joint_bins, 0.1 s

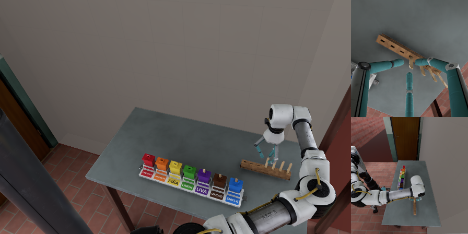R joints 86 77 -85 66 -91 89 -76, 505 -609 122, 0 0 -100, -42 -91 0, 30, tips 0 -22 200, 18 10 199, -18 11 200. Torso joints 385. Base. Camera -189 -214 1131, 71 2 -70, -5 -99 -8

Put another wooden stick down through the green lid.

128 128 128 128 128 128 128 41 128 128 128 126 127 128 130 127 128 128 128 128 128
